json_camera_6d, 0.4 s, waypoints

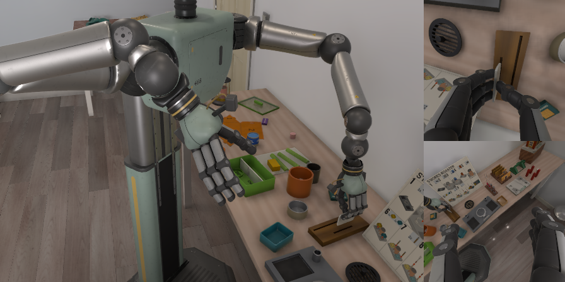R 53 53 718, 64 74 21, -34 52 -79, 126, tips 0 -75 145, 23 74 147, 0 74 147, -23 74 147. L 438 230 1212, 5 92 38, -43 -32 84, 0, tips 0 10 144, 23 -6 146, 0 -6 146, -23 -6 146. Base. Camera 903, 1 -86 -51
{"right": {"position": [0.053, 0.053, 0.718], "rotation": [0.688, -0.436, -0.580, -0.337, 0.516, -0.788], "gripper": 0.126, "thumb": [0.000, -0.075, 0.145], "index": [0.023, 0.074, 0.147], "middle": [0.000, 0.074, 0.147], "ring": [-0.023, 0.074, 0.147]}, "left": {"position": [0.438, 0.230, 1.212], "rotation": [-0.900, 0.210, -0.381, -0.432, -0.324, 0.842], "gripper": 0.000, "thumb": [0.000, 0.010, 0.144], "index": [0.023, -0.006, 0.146], "middle": [0.000, -0.006, 0.146], "ring": [-0.023, -0.006, 0.146]}, "base": [0.000, 0.000, 0.000]}

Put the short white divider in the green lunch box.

{"right": {"position": [0.052, 0.053, 0.717], "rotation": [0.687, -0.437, -0.580, -0.337, 0.515, -0.788], "gripper": 0.126, "thumb": [0.000, -0.075, 0.145], "index": [0.023, 0.074, 0.147], "middle": [0.000, 0.074, 0.147], "ring": [-0.023, 0.074, 0.147]}, "left": {"position": [0.426, 0.098, 1.132], "rotation": [-0.904, 0.205, -0.375, -0.424, -0.327, 0.844], "gripper": 0.000, "thumb": [0.000, -0.014, 0.129], "index": [0.023, 0.007, 0.140], "middle": [0.000, 0.008, 0.140], "ring": [-0.023, 0.007, 0.139]}, "base": [0.000, 0.000, 0.000]}
